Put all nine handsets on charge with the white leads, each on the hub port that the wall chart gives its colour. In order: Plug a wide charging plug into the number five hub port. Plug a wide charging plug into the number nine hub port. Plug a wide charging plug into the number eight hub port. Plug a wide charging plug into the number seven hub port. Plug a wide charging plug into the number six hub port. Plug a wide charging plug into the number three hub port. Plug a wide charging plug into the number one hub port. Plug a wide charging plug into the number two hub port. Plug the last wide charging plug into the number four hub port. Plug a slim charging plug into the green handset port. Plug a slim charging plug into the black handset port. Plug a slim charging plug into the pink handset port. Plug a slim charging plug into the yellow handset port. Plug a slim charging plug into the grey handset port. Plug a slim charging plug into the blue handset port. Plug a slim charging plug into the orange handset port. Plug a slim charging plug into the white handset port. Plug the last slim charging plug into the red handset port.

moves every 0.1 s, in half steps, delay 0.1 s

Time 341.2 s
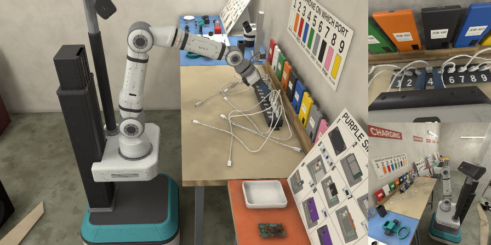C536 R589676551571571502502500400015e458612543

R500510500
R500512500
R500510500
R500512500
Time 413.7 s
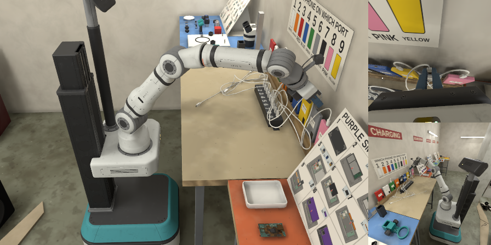C536 R612645477569571516522500403011e492624512

hold
hold
R500500500499508502500
R500500500498516504500
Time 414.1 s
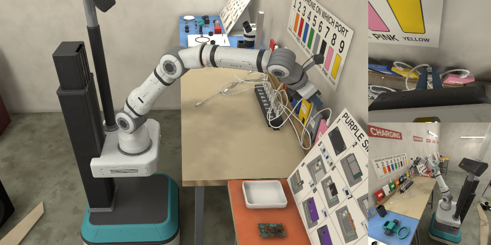C536 R612645477569571516522500403011e492624512

R499500502498518504500
R500502500500518504500
R500500500500520504500
R499498502498518504500
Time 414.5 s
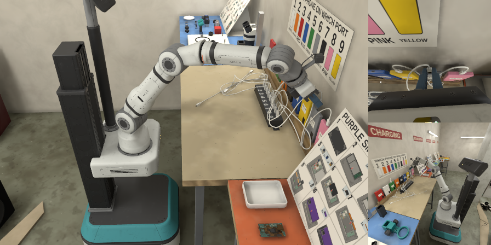C536 R612645477568573507510500401011e491622515

R499498502498512504500
R500500500499504502500
R500502500
hold
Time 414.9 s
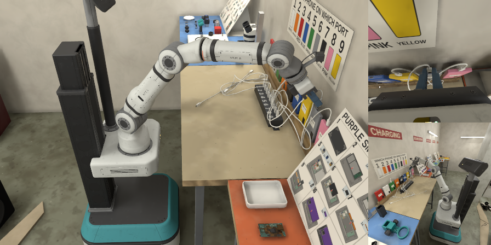C536 R612645478567574500501499400011e491621517

hold
R500504500
R498508499
R498510499
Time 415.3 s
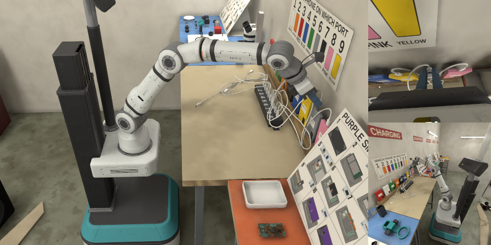C536 R612646478567574500502499400011e490621517

R500510500
R500510500
R499512502
R497512501
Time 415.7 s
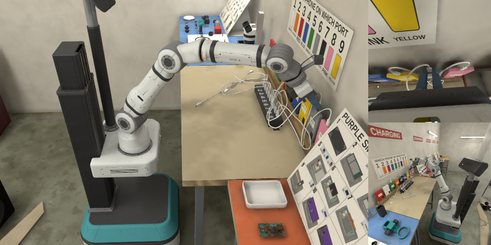C536 R612648478567574500502499400011e490621517

R500516500
R500516500
hold
hold
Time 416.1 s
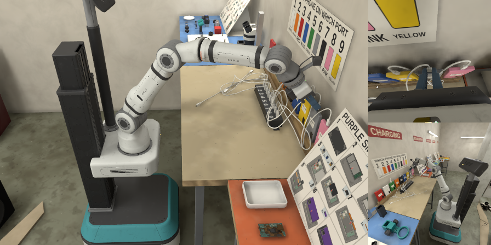C536 R611648478568573500501499400011e489620517

hold
R503518499
R502522501
R502526501
R502530501
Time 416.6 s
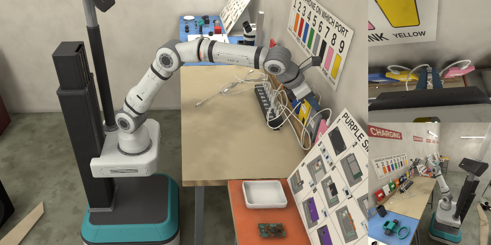C536 R611649478569573500501498400011e489620517

R503532499
R502534501
R503502499500500500500
hold
